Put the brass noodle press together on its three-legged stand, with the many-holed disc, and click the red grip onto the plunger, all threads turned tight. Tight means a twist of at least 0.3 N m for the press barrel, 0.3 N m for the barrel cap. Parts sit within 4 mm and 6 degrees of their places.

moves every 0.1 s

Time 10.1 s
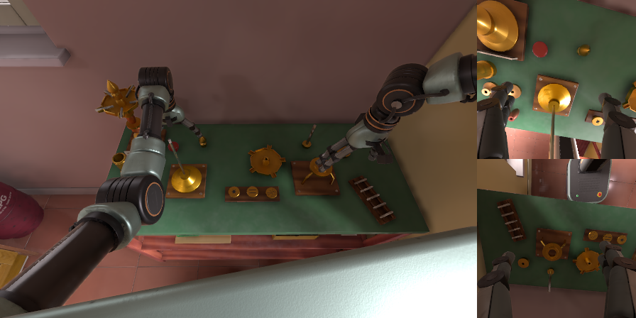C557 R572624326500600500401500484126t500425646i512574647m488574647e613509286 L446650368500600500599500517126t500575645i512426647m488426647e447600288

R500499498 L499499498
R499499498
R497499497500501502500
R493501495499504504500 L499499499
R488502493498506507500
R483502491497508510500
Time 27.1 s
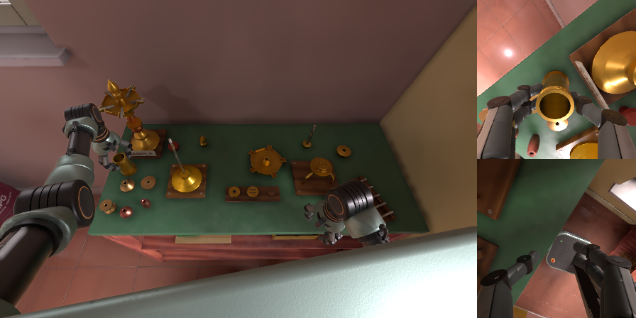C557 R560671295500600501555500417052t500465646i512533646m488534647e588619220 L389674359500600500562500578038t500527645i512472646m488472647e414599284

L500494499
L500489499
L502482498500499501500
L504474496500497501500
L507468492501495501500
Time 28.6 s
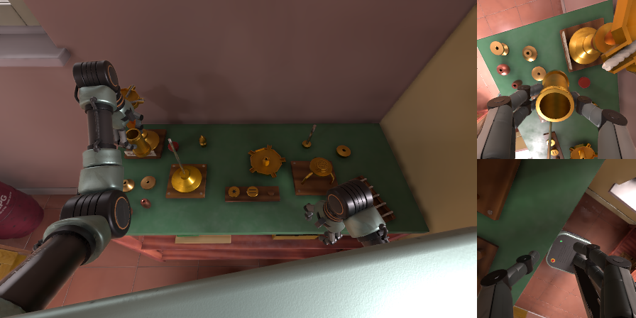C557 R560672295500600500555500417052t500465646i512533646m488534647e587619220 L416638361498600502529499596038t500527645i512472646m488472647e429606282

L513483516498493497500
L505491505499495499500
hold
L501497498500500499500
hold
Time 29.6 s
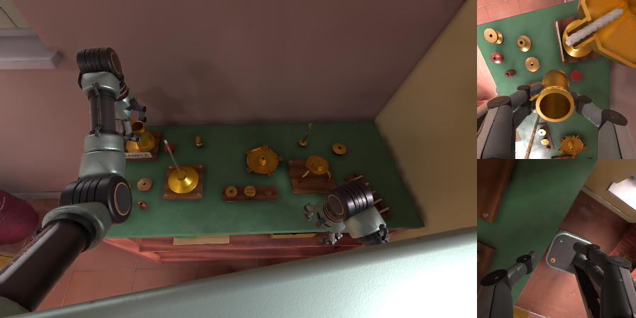C557 R560671295500600500555500417052t500465646i512533646m488534647e588619221 L419635363500600500523500597038t500527645i512472646m488472647e430600287

B497501463
B496501453
B495501446
B494501440
B494501433
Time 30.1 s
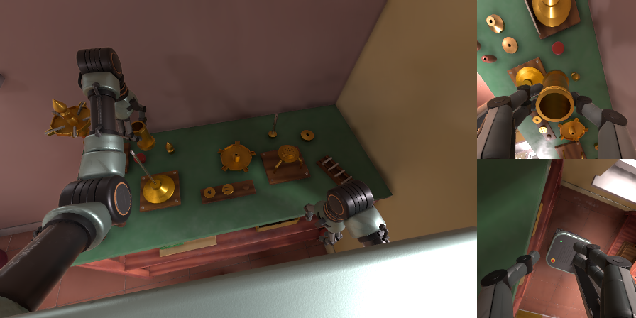C557 R560671295500600500555500417052t500465646i512533646m488534647e588619222 L419635363500600500523500597038t500527645i512472646m488472647e429600286

B493502427
B493502424
B493502420
B493502419
B493502418
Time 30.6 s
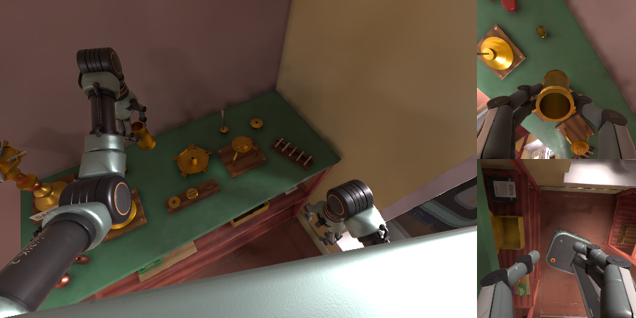C557 R560671295500600500555500417052t500465646i512533646m488534647e588619223 L419635363500600500523500597038t500527645i512472646m488472647e429600286

B493502419
B493502420
B493502423
B493501429
B494501434
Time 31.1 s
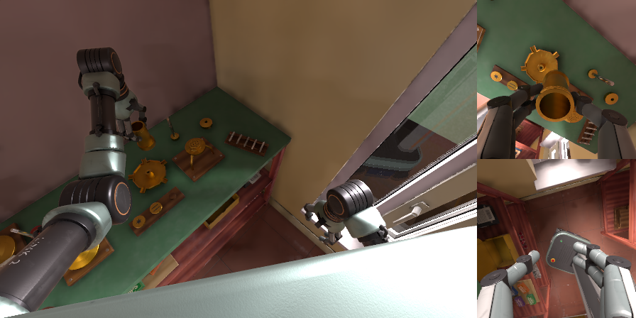C557 R560671295500600501555500417052t500465646i512533646m488534647e588619222 L419635364500600500523500597038t500527645i512472646m488472647e429600287

B495501442
B496501449
B496501458
B497501466
B498501476
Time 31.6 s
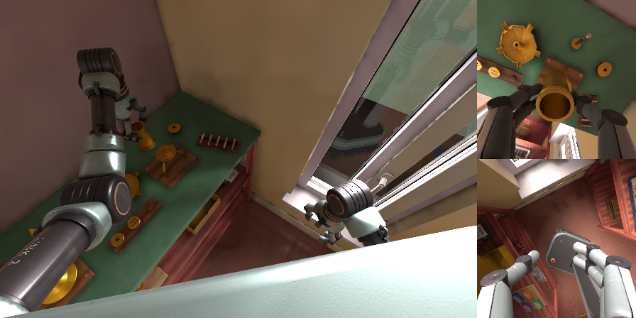C557 R560671295500600501555500417052t500465646i512533646m488534647e588619221 L419635364500600500523500597038t500527645i512473646m488472647e430600287

B499500485
hold
hold
hold
hold
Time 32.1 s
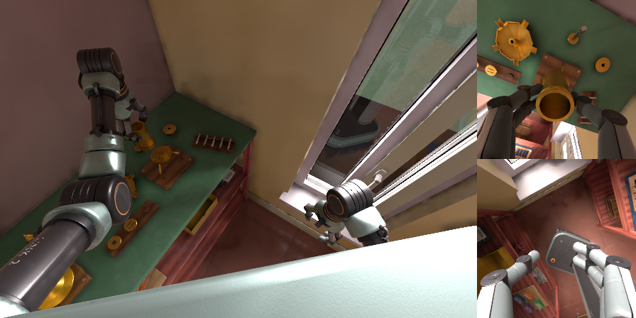C557 R560671295500600500555500417052t500465646i512533646m488534647e588619220 L419635364500600500523500597038t500527645i512472646m488472647e431600288

hold
L504500498500498500500
L508504498500496500500
L514510497500494500500
L517513497500493500500
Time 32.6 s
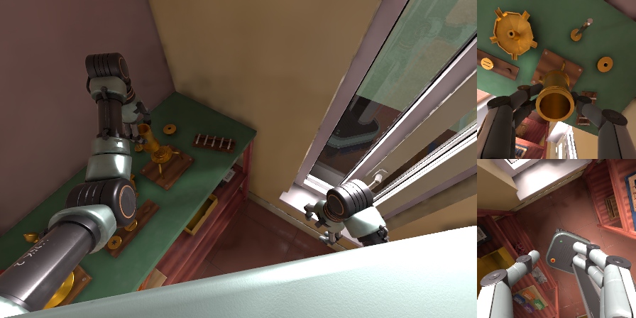C557 R560671295500600500555500417052t500465646i512533646m488534647e588619220 L423639363500600500517500599038t500527645i512472646m488472647e433602287

L516510498501493500500
L512507498501495500500
L505502498
hold
hold
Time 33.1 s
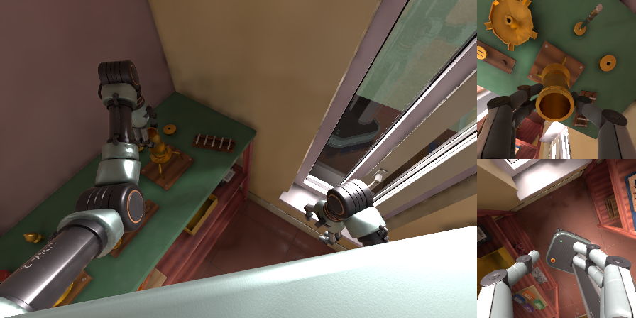C557 R560671295500600500555500417052t500465646i512533646m488534647e588619220 L427643363500600501511499599038t500527645i512472646m488472647e437604285

hold
hold
L500503499499499499500
L500509499
L499511498
L499509498
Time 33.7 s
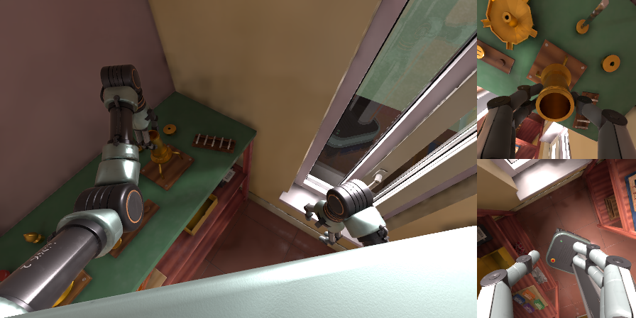C557 R560671295500600500555500417052t500465646i512533646m488534647e588619220 L427646363501600500510500600038t500527645i512472646m488472647e436604285

L500507498500500500500
L501505499
L501502499
L500501498
hold
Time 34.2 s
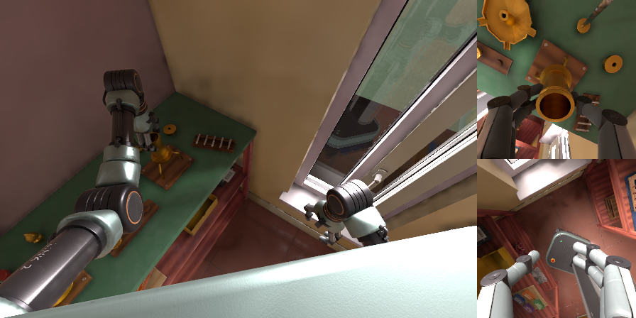C557 R560672295500600501555500417052t500465646i512533646m488534647e588619220 L427649363500600500510500599037t500527645i512473646m488473646e436604285

hold
L500501498500523500500
L500501498500546500500
L500501498500556500500
L500501498500558500500
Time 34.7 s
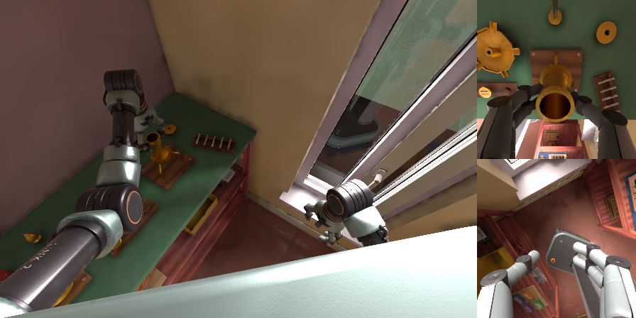C557 R559672295500600501555500417052t500465646i512533646m488534647e587619220 L427649363500600500567500574037t500527645i512473646m488473647e436604285

L500501498500557500500
L500501498500557500500
L500501498500558500500
L500501498500558500500
L500501498500558500500
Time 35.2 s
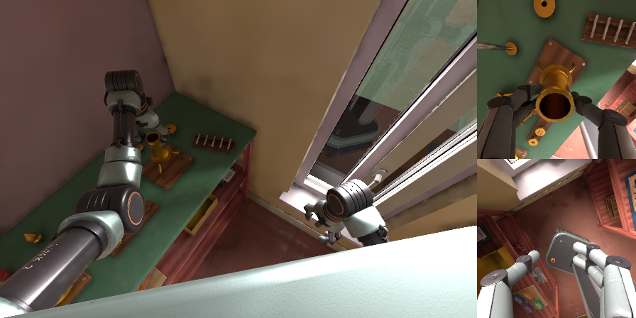C557 R560671295500600501555500417052t500465646i512533646m488534647e587619220 L427649363500600500598500480037t500527645i512473646m488472647e436605285

L500501499500557500500
L499501499500558500500
L499501499500557500500
L499501499500558500500
L499501499500558500500
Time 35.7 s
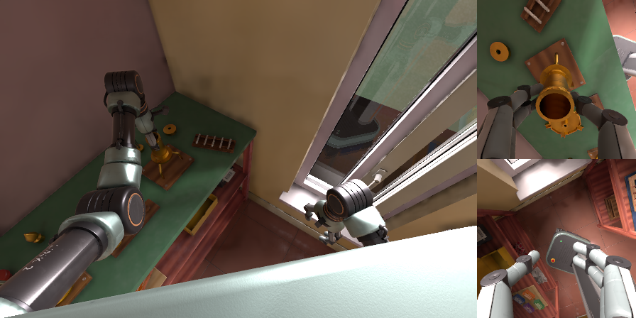C557 R560671295500600501555500417052t500465646i512533646m488534647e587619221 L427649363499600500541500409037t500527645i512473646m488473647e436605285

L500501499500558500500
L500501499500557500500
L500501500500558500500
L500501500500558500500
L500501500500557500500
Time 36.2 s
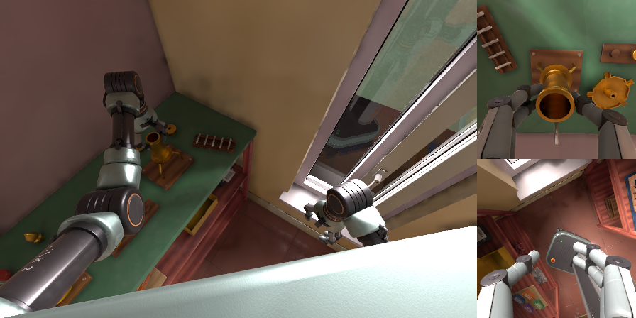C557 R560671295500600501555500417052t500465646i512533646m488534647e588619221 L427649363500600501442500418037t500527645i512473646m488473647e436605285

L500501500500558500500
L500501500500558500500
L501501499500557500500
L501501499500557500500m500527490
L501501499500557500500
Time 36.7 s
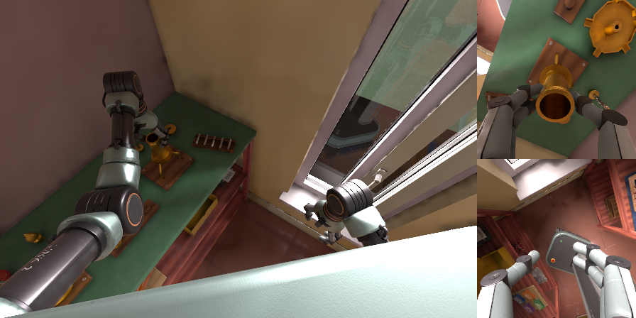C557 R560671295500600501555500417052t500465646i512533646m488534647e588619220 L427649363500600501402500520037t500527645i512473646m488473646e436605285

L501501499500558500500
L501503499499558500500t500476491i500520494m500521493
L501503499499557500500t500491498i500507499m500507499
L501502499500555500500t500501500i500499500m500499500
L501502499500536499500t500502500i500498500m500498500
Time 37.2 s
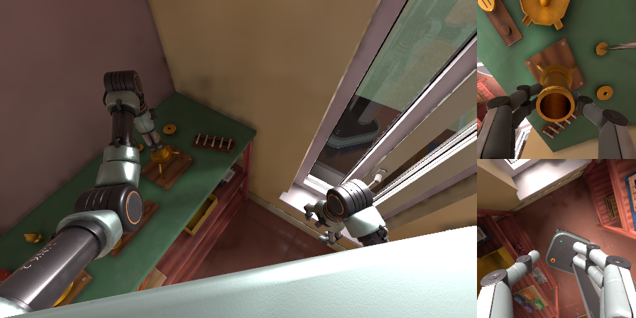C557 R560671295500600501555500417052t500465646i512533646m488534647e587619221 L427650363500600500463500593041t500529645i512471647m488471647e436604286

L500502499500513499500t500503500i500497500m500497500
L499501498500482500500t500503500i500496500m500496500
L499500498500457501500t500505500i500495500m500495500
L500499498500447500500
L500498498500443500500i500498500
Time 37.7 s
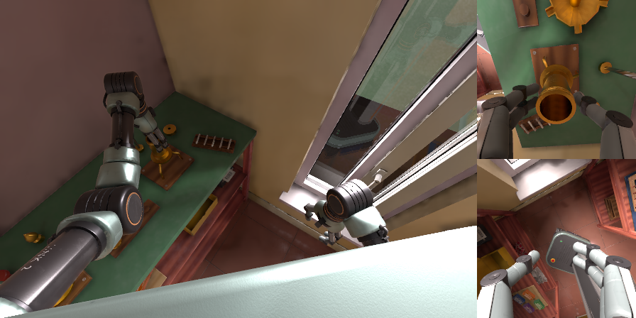C557 R560671295500600501555500417052t500465646i512533646m488534647e588619220 L427650363501600500419501559052t500535645i512466646m488466647e436605285

L499498498500443500500
L500499499500444500500
L500499499500444500500
L500499498500443500500
L500499498500443500500
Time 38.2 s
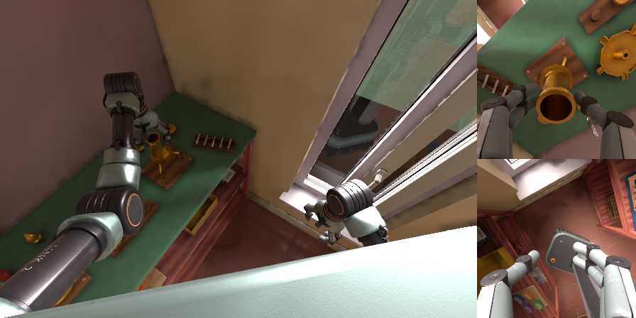C557 R560671295500600500555500417052t500465646i512533646m488534647e588619220 L427650363500600500408501460052t500535645i512466646m488466647e436605284

L500499498499442500500
L500499499500443500500
L500499499500444500500
L500499498500443500500
L500498499500444500500
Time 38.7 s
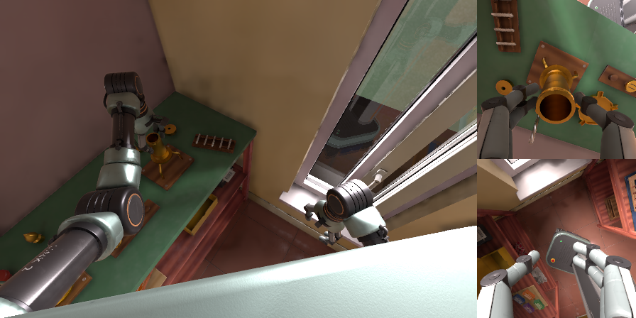C557 R560671295500600501555500417052t500465646i512533646m488534647e588619220 L427650362500600500489500401052t500535645i512466646m488466647e436605284

L501499499500444500500
L501499499500444500500
L500499499500443500500
L500498499500443500500
L500498499500443500500
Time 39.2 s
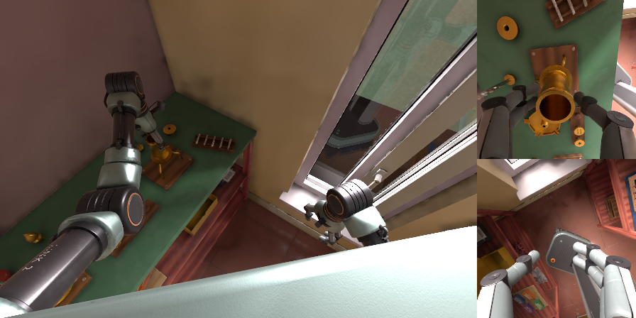C557 R560671295500600501555500417052t500465646i512533646m488534647e588619220 L427650363500600500580500440052t500535645i512466646m488466647e436605285

L500499499500443500500
L500499499500444500500
L500499500500444500500
L500499500500444500500
L499499499500442500500
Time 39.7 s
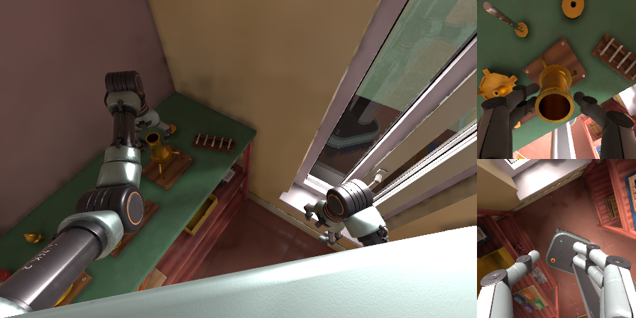C557 R560671295500600501555500417052t500465646i512533646m488534647e588619220 L427650363500600500592500539052t500535645i512466646m488466647e436604285

L499498499500444500500
L499499499500443500500
L499499499500443500500
L499499499500447500500t500496500i500504500m500504500
L500499499500464500500i500505500m500505500
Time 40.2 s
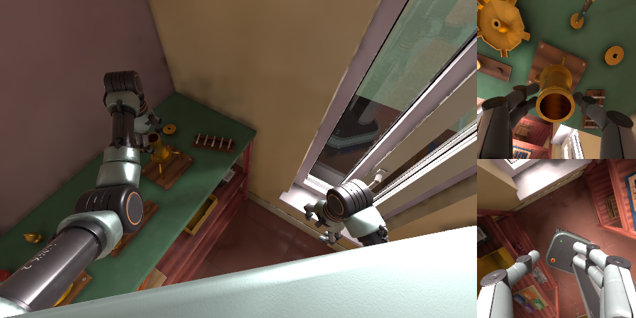C557 R560671295500600501555500417052t500465646i512533646m488534647e588619220 L427650363501600500517500598049t500534645i512467646m488467647e436604285

L500499499500483500500t500495500i500505500m500505500
L500499499500494500500t500496500i500505500m500505500
Lt500496500i500505500m500505500
Lt500499500i500499500m500501500
Lt500489497i500509498m500509498
Lt500476492i500518495m500518495
Lt500468486i500526491m500526491
Lt500469487
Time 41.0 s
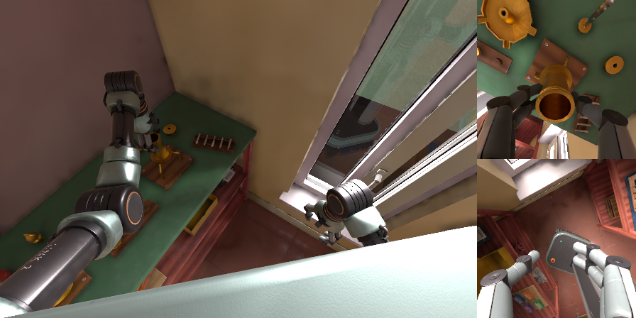C557 R560671295500600501555500417052t500465646i512533646m488534647e588619220 L427650363501600500508500600037t500527645i512472646m488473646e436604285

Lt500469487i500527491m500527491
hold
L500499499m500526491
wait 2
L500499499500523500500
L500499499500546500500
L500499499501556500500
L500499499501556500500
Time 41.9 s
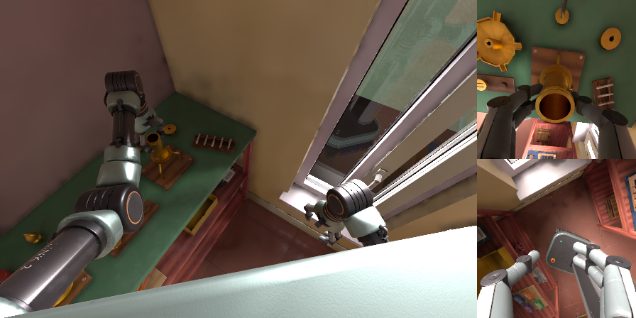C557 R560671295500600501555500417052t500465646i512533646m488534647e588619220 L427650363500600500558500581037t500527645i512472646m488473646e436604285

L500499499500557500500
L500499499500558500500
L499499499501556500500
L499499499501557499500
L499499499500556499500
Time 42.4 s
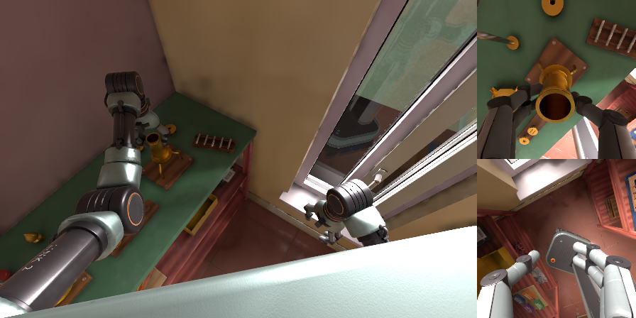C557 R560671295500600501555500417052t500465646i512533646m488534647e587619221 L427650363500600500600500491037t500527645i512473646m488473646e436605285

L499499499500557500500
L500499499500556500500
L500499499500557500500
L499499500500557499500
L500499500500556499500
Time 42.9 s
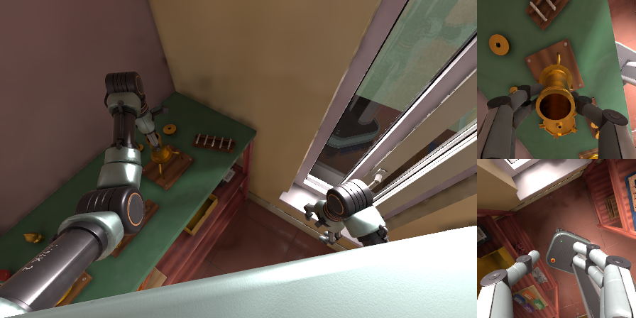C557 R560671295500600501555500417052t500465646i512533646m488534647e588619220 L427650363500600499542500409037t500527645i512473646m488473646e436605285

L500499500500556499500
L500499500500558500500
L500499500500558500500
L500499500500557499500
L500499500500556499500
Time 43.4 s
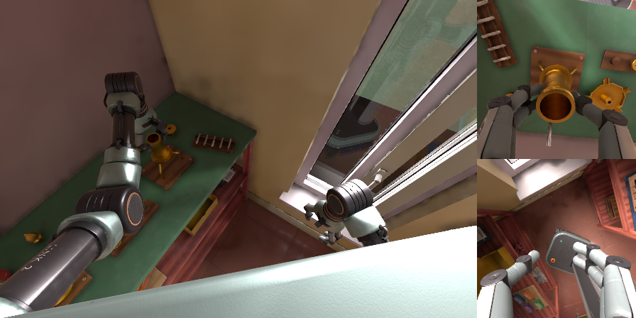C557 R560671295500600501555500417052t500465646i512533646m488534647e588619220 L427650363500600500444500417037t500528645i512473646m488473646e436605285

L500499500500558500500
L500499500501558500500
L500499499500557500500
L501499499500558500500
L501499499500557500500
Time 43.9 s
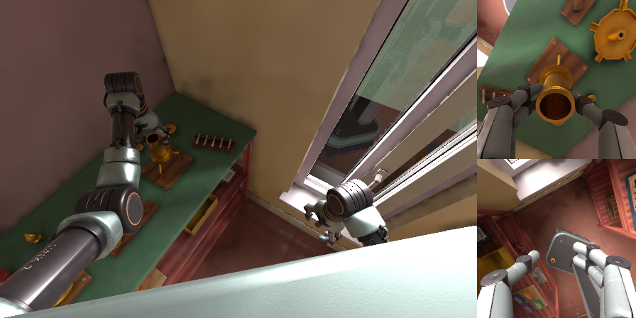C557 R560671295500600500555500417052t500465646i512533646m488534647e588619220 L427650363500600500400500508037t500527645i512473646m488473646e436605285

L501499499500557500500
L501499499500558500500t500476491i500520494m500520494
L501499499500557500500t500491498i500507499m500507499
L500499499500553500500t500501500i500499500m500499500
L500499499500535500500t500502500i500498500m500498500
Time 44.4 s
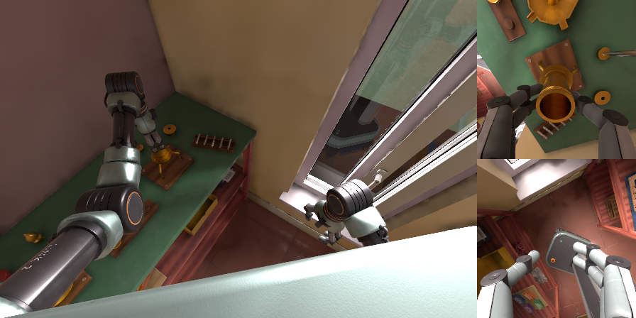C557 R560671295500600501555500417052t500465646i512533646m488534647e588619220 L427650363500600500456500590040t500529645i512472647m488472647e436604285

L500500499500512500500t500503500i500497500m500497500
L499500499500482500500t500503500i500496500m500496500
L499499499500457500500t500505500i500495500m500495500
L499499498500445500500i500497500
L499499498500443500500i500498500
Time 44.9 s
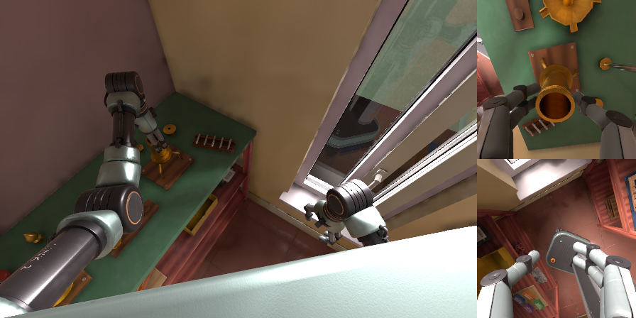C557 R560671295500600500555500417052t500465646i512533646m488534647e588619220 L427651363500600499424501566051t500534645i512466647m488467647e436604285

L500499498500444500500
L500499498500443500500
L500499498500444500500t500500501
L499499499500444500500
L500499499500443500500
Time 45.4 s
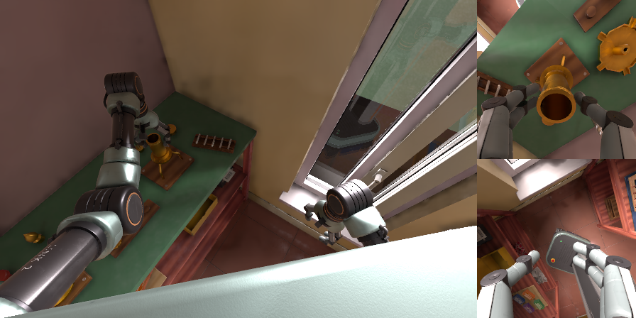C557 R560671295500600501555500417052t500465646i512533646m488534647e588619220 L427651363501600500405500468053t500535646i512466647m488466647e436605285

L500499498500443500500
L500499498500444500500
L500499499500444500500
L500499499500443500500
L500499499500447500500t500495500i500504500m500504500
